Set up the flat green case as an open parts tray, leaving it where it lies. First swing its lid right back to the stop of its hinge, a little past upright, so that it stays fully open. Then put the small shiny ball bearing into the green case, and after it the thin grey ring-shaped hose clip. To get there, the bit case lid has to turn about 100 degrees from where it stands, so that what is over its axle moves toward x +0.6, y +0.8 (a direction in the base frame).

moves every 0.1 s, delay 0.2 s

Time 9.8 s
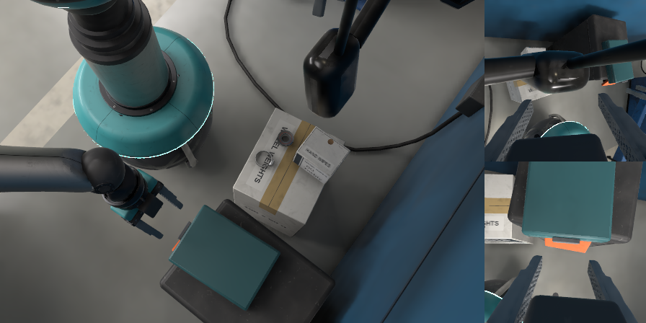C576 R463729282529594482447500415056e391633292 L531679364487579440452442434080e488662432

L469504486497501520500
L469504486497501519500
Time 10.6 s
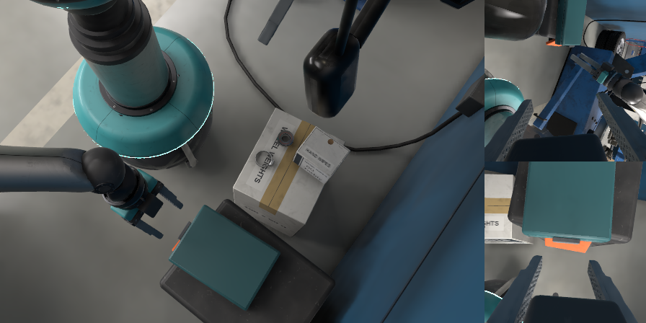C576 R463729282529594482447500415056e391633292 L504682351447553434493419442080e483666429

L477505484497500517500
L479509479498500511500
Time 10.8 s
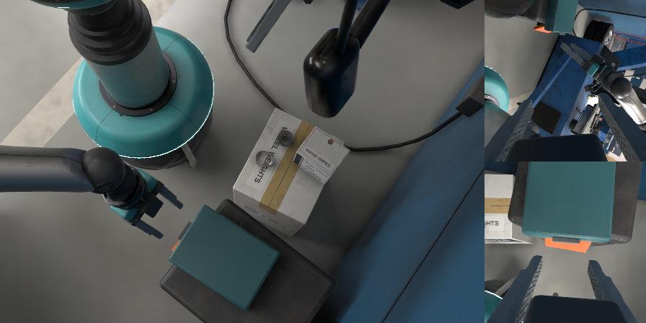C576 R463729282529594482447500415056e391633292 L498683348439543433505418444080e480669426

L481515473498500504500
L485521466499500496500
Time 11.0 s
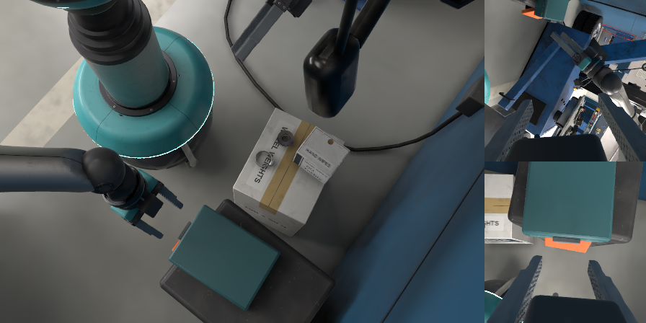C576 R463729283529594482447500415056e391633292 L493684344435534432514418445080e478672423

L490527461500499489500
L495530458500499486500
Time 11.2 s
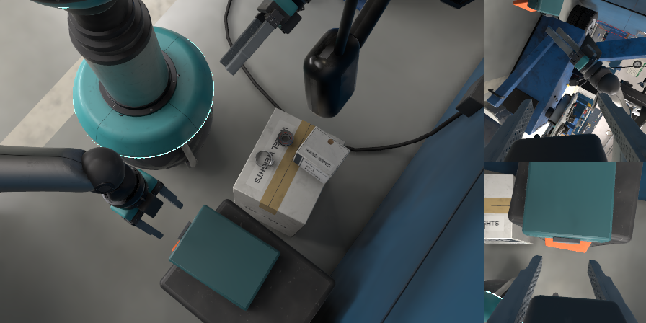C576 R463729283529594482447500415056e391633292 L489688338434532432515417446080e476675419

L498532457500499484500e498516472
L500532457501499484500e497515471
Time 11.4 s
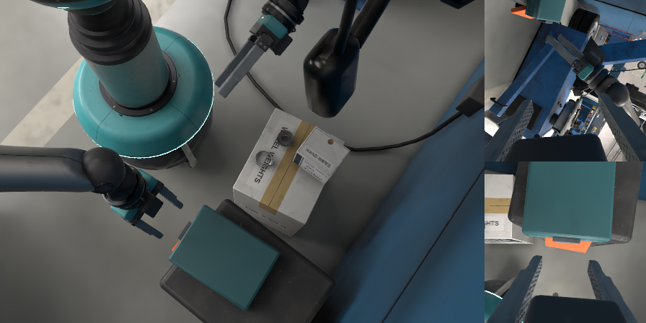C576 R463729282529594482447500415056e391633292 L487694328438538431508416447080e475678414

L500531457501499484500e497513472
L500532457500499484500
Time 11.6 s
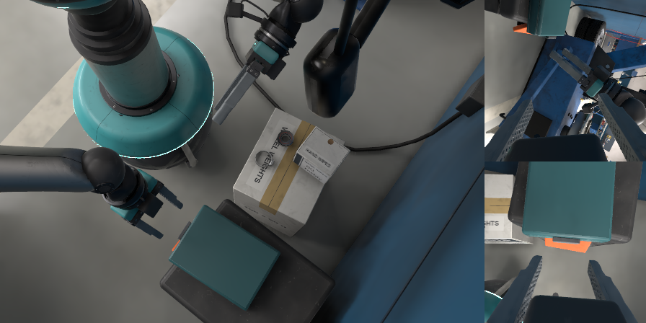C576 R463729282529594482447500415056e391633292 L486701319443545431498415447080e475682407

L500531457500498485500
L500528460501498486500
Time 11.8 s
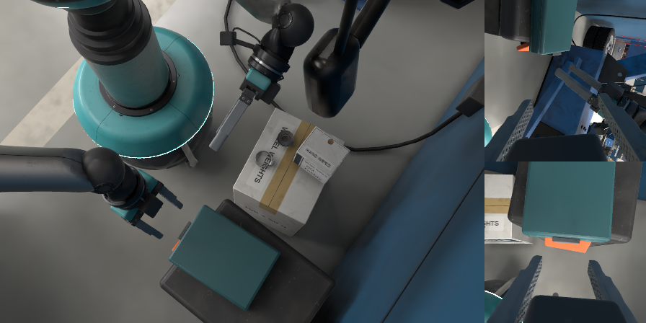C576 R463729282529594482447500415056e391633292 L486708309449551431488416447080e475684401

L500524467501499488500
L500516478500499491500
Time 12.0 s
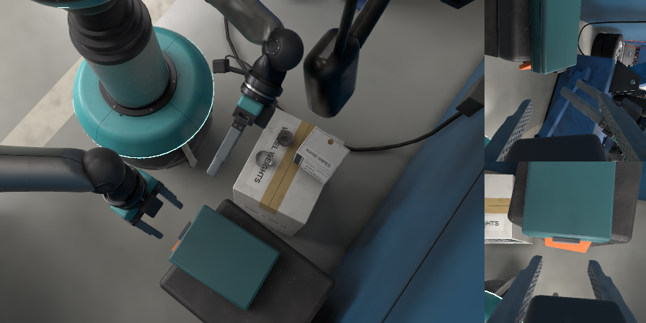C576 R463729282529594482447500415056e391633292 L485714300455556431480418447080e474686395

L501508489500499495500
L501503496
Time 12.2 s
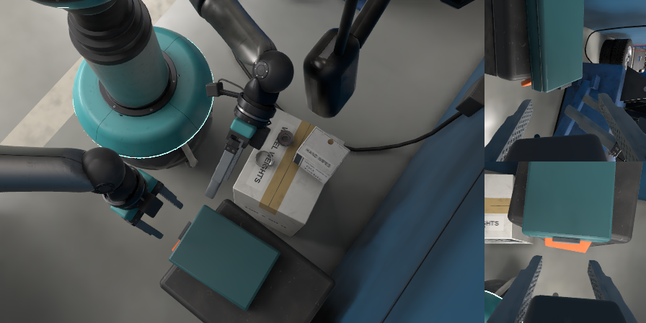C576 R463729282529594482447500415056e391633292 L485719293460560431473420446080e474687392

L500501500500500499500
L500500501
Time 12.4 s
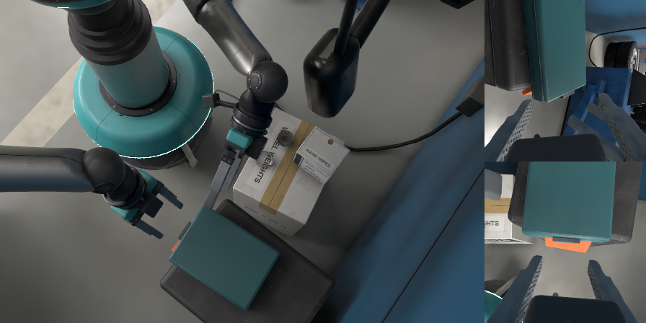C576 R463729283529594482447500415056e391633292 L485720291462561430471421446080e473688391

hold
R501502500 L500501499
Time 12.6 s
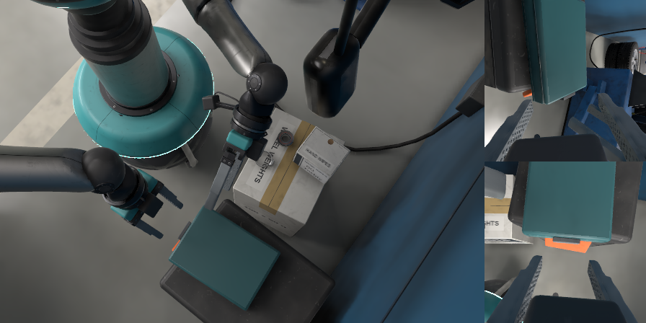C576 R463729283529594482447500415056e391633292 L485720291462561430471421446080e473687391

R504509497 L497506496
R509517495 L493511492
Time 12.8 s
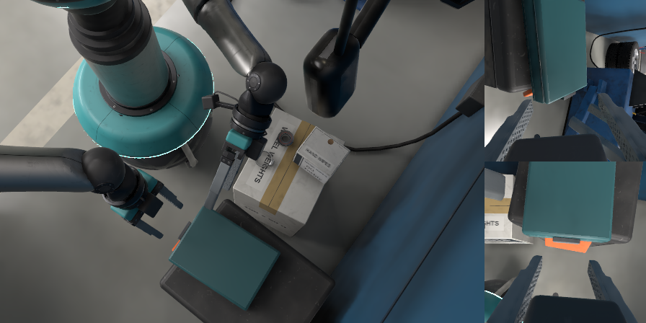C576 R463729282529594482447500415056e391633292 L485720291462561430471421446080e473687391

R512522494500499500500 L491514489
R512522494 L491515488
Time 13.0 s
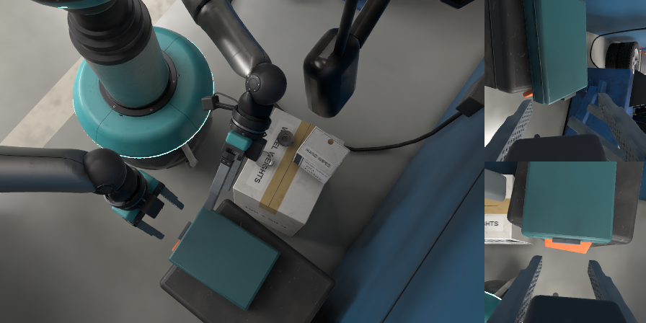C576 R465732282529594482447500415056e394636293 L484722290463561430471421446080e473688390

R510517494 L493513490
R509510495 L494510493
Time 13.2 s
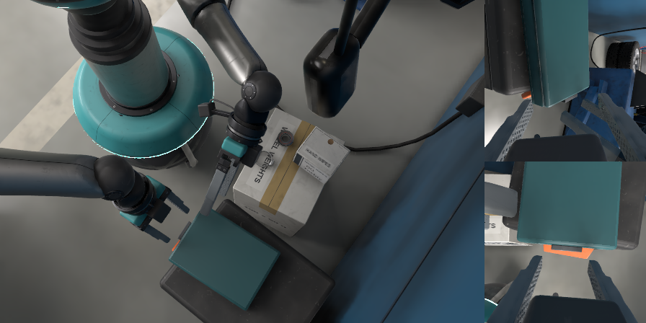C576 R467737280529594482447500415056e398639294 L482725287462561430471421446080e472688388

R505504497 L497505496
hold
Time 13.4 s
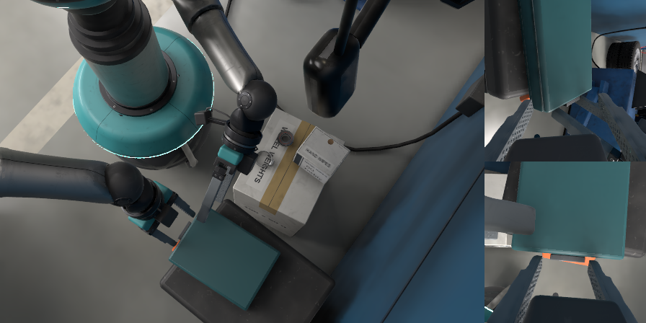C576 R469740279529594482448500415056e400641295 L480728285462561430471421446080e471688387

R500500499 L500500500
R500500499500500500468
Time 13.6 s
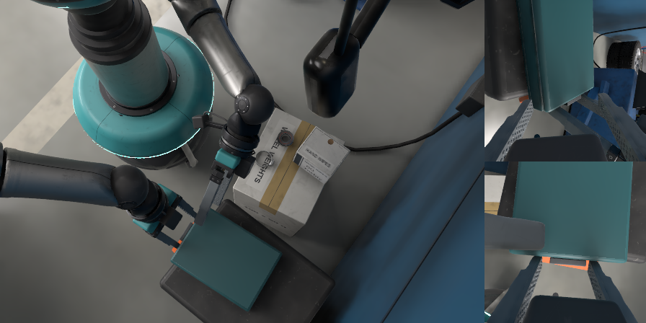C576 R470740279529594482447500415056e401641296 L480729285462561430471421446080e471688386

hold
hold
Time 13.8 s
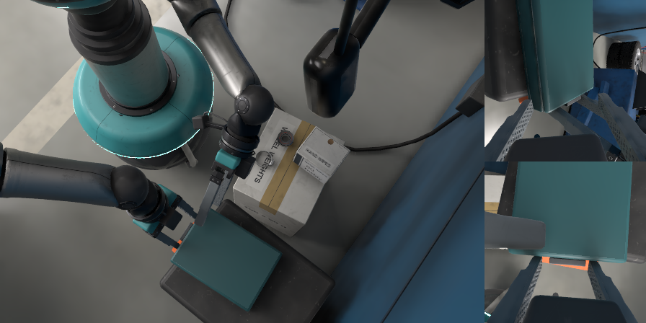C576 R470741279529594482447500415055e401641296 L480729285462561430471421446080e471688386

hold
hold
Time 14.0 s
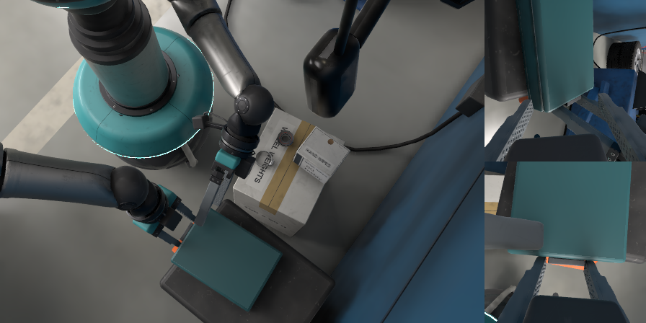C576 R470741278529594482447500415040e401641296 L480729285462561430471421446080e471688386

hold
L499501497
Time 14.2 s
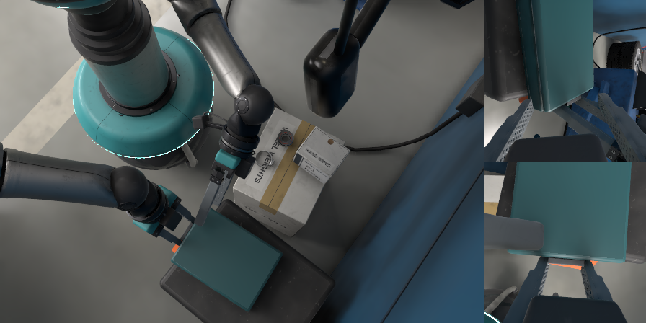C576 R470741278529594482447500415039e401641296 L480729285462561430471421446080e471688386

R501500501 L498501493
R503500503500499499500 L496500492
R505500506501498499500 L494500493
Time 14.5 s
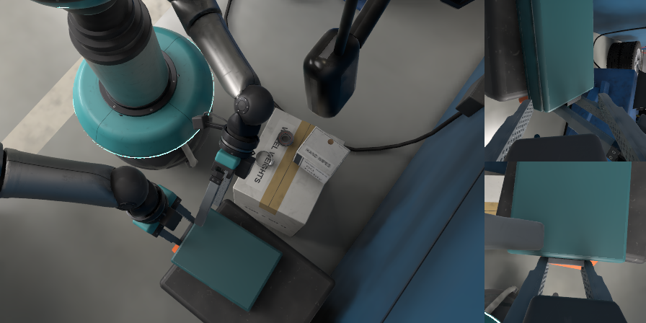C576 R470741278529594482447500415039e401641296 L480729284462561430471421446080e471688385

R507500508 L493499494
R508500510502498499500 L492499493
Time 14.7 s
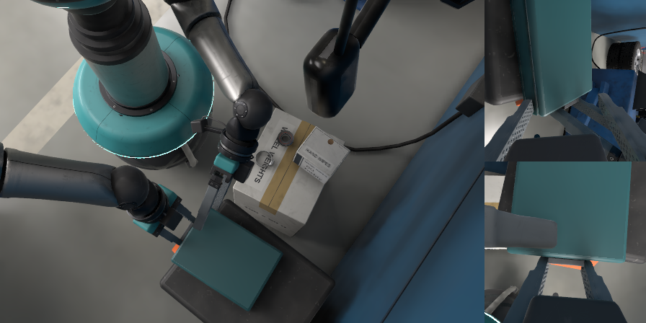C576 R470741278529594482448500415039e401641296 L479729283463562431470421446080e471688384

R509496511 L492500493499500502500
R509492511 L492500493
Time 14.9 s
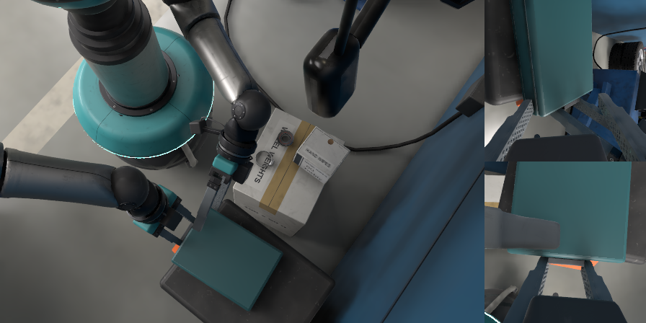C576 R470740278529594482448500415039e401641296 L479729282464563431469422445080e471688384

R509488511
R509486510 L493500494
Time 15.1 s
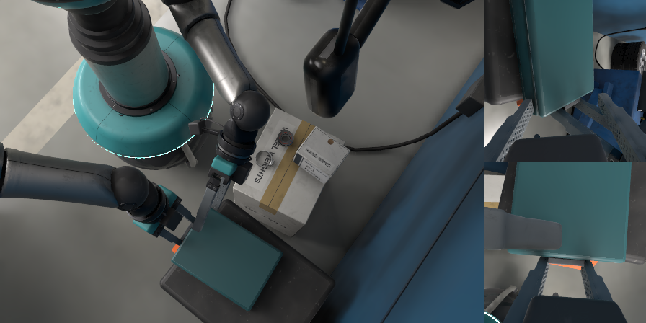C576 R470740278528594482448499415039e401641295 L479729282464564432469423444080e470688384

R507488507501498496500 L495500496
R505491503501499496500 L498499499
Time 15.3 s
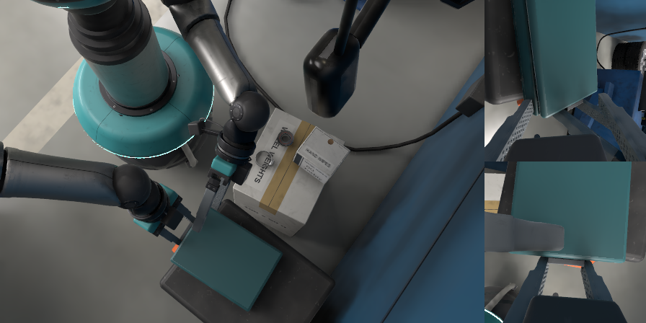C576 R470738279527595482448499415039e401639295 L479729282464564432469423444080e470688384

R504493501501500497500 L502498503
R502494499500501498500 L504497506
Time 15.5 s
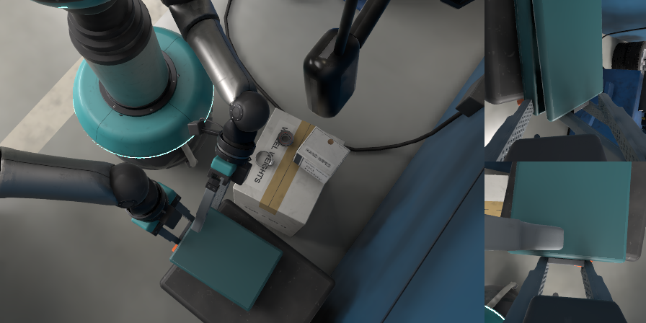C576 R470736279527594482448499415039e400638294 L479729282464564432469423444080e471688384

R500496498 L504497505
hold
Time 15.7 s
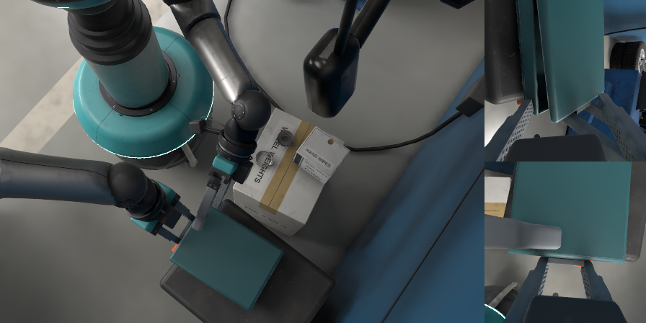C576 R471734279528594483448500415039e400637294 L479729283463562431470422445080e471688385

L500500501
hold
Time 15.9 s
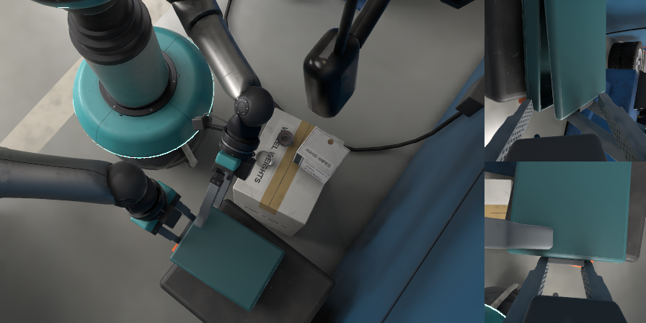C576 R470734279528594483447500415039e399637294 L480728284462562431471421446080e472688386

L501500502
R500499499502500503500 L507498511e499499507
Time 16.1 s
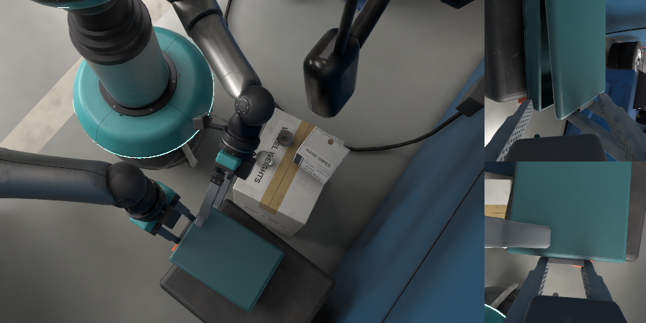C576 R470734279528594483447500415039e399637294 L480728284462562431471421446080e471688386

R500499499505500508500 L513496521
R501499500505500508500 L515495525
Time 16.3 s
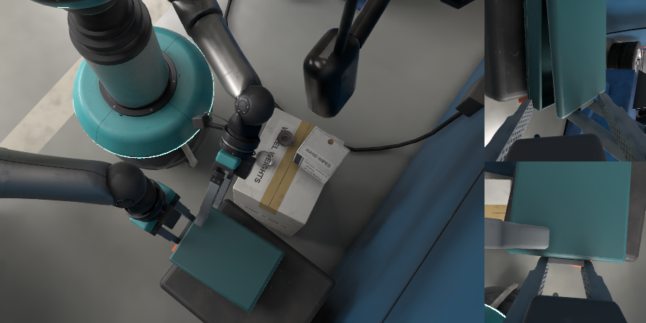C576 R470734278528595483447500415039e401636294 L481728285462561431471421446080e471688387

R501499501503500505500 L514496523
R500499501502500502500 L508498514
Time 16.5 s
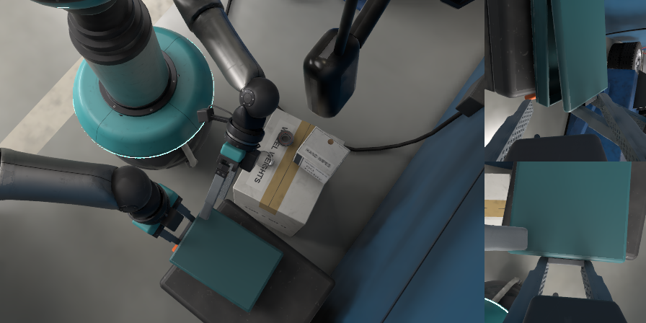C576 R470734278520597488447500415039e405636294 L484727290463562431471421446080e472687391

hold
R500501500500500500500
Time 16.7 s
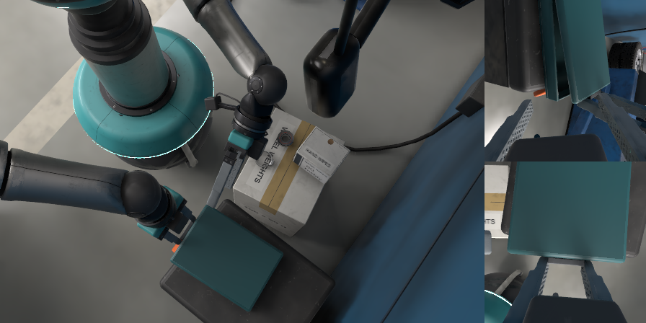C576 R470734278517598489447500415039e406636295 L487727295463562431471421446080e473687394

hold
R500500501500500500508 L501501501500500499497
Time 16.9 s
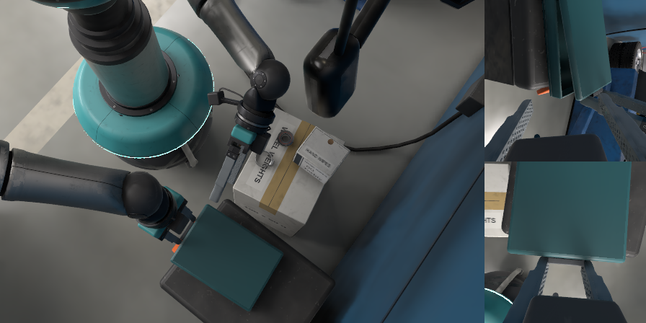C576 R470733278517598490447500415039e406636295 L487727295462561431471421446080e473687394

R499498501501500501500 L506505508503500496500
R500496500501500502500 L512510517506499493497
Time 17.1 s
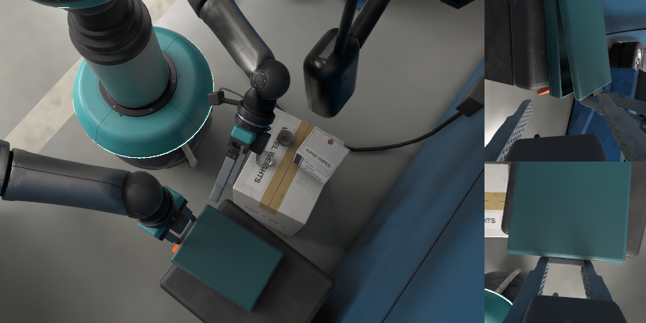C576 R470734278517598489447500415039e406636295 L487727295463562431471421446079e473687394

R501493500 L518516526508498490500
R502490499 L522521531510498488497
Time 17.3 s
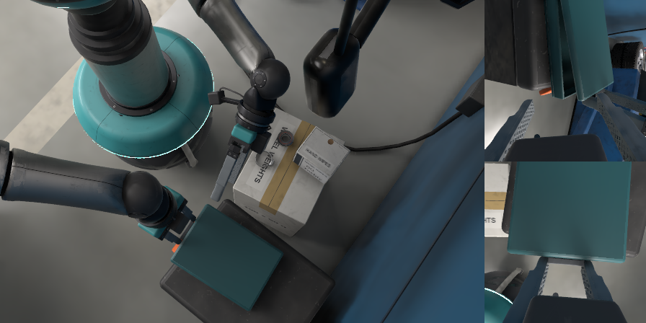C576 R470733278516598490447500415039e406635295 L489728298465565432468424443074e474686396

R503482497499500498500 L523523534512499486500
R506475495497500495500 L524525534513499486497
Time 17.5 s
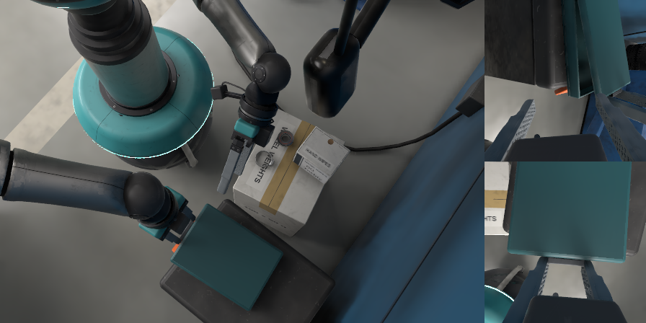C576 R470731279515598491447500415040e406634294 L493732304472572436463431438071e474685400

R510468493495500493500 L523526533512498486500
R514462491494500491500 L523528532512498486497
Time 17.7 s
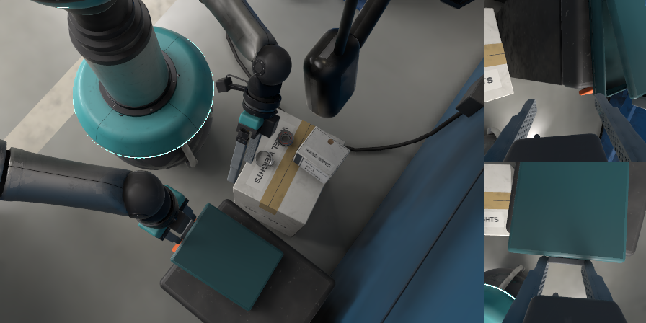C576 R471727278517598490447501415040e404631293 L498737311480580443457441432068e474684403

R519460488494500490500 L522529532512498486500
R523461486494500491500 L523530532512498486497
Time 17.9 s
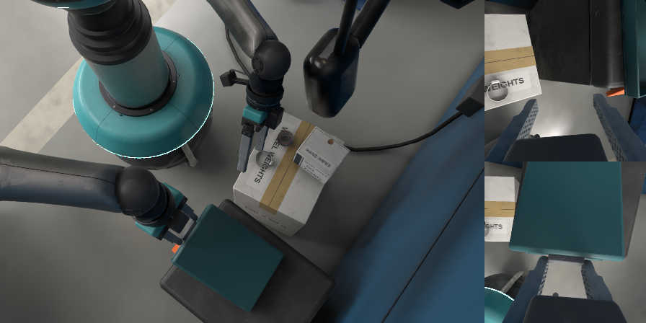C576 R474720276523596486448500415040e402626292 L504743318490586450452452426065e474683405

R528464483494500491500 L522532532512498486500
R531468481493500491500 L522532530512498485497
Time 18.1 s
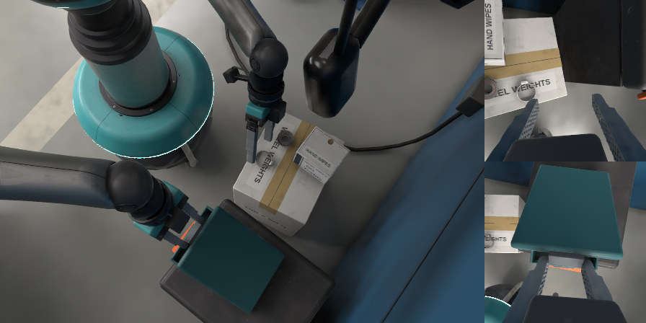C576 R478711273530594483448501415039e401622291 L509750325500591458449464422062e473682406

R534473479493500490500 L521530529512498486500
R537476478493500490500 L519527527511498487497
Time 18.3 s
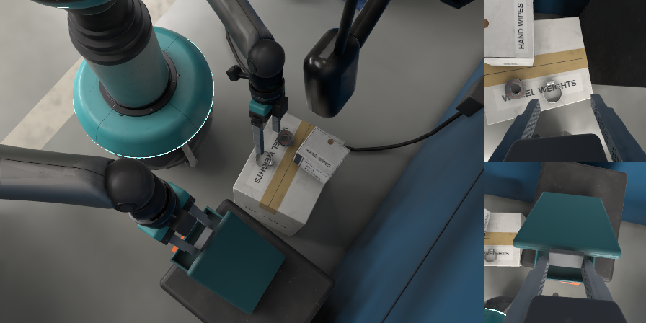C576 R484703270536591479448501415040e403620291 L513757332510594467447477419059e471682406

R538481478494500490500 L515521521508498490500
R537486479495500490500 L510514513505499493500
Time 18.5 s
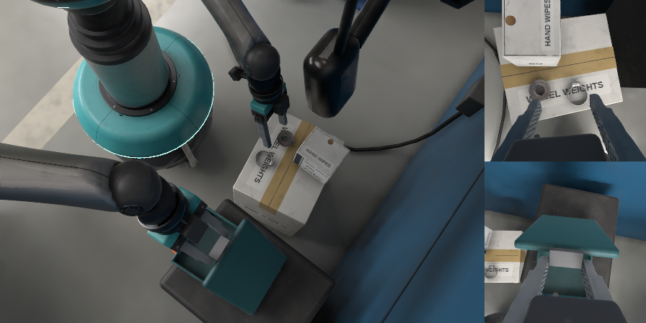C576 R492698265542587474448500415040e406620292 L518764338520595475446490417056e470683405

R534491480495500491500 L505506506
R530494482495500492500
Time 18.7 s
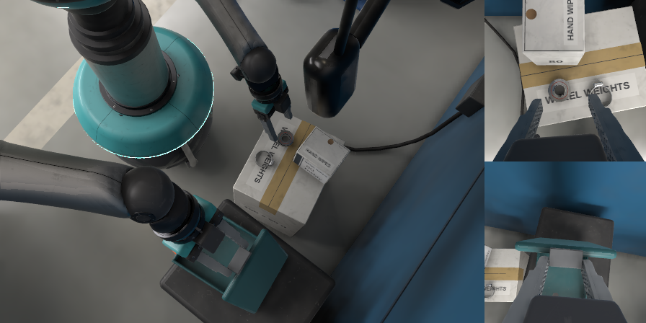C576 R500694260548583471448500415040e411622294 L521768342527594480446497416056e469683404

R525497484496501494500 L500500501
R521499487497501495500
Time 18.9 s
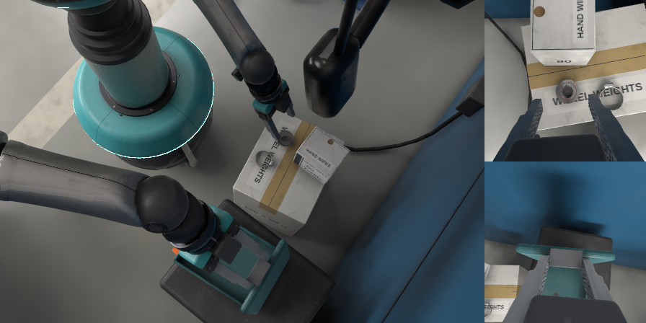C576 R507692256553579468448500415039e416624295 L521769343528594481446499416056e469683404

R516501491497500496500
R511501493498500497500
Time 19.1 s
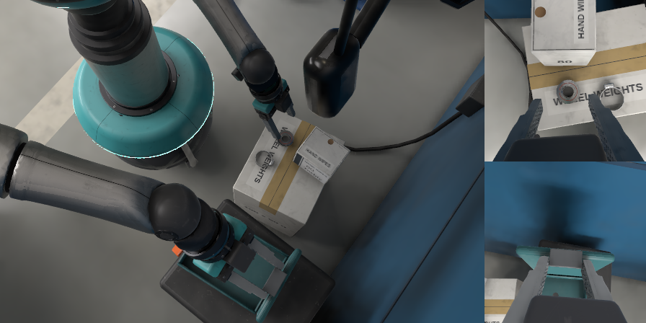C576 R512692252555576466447500415040e420627298 L521769343528594481446499416056e469683404

hold
R502499499
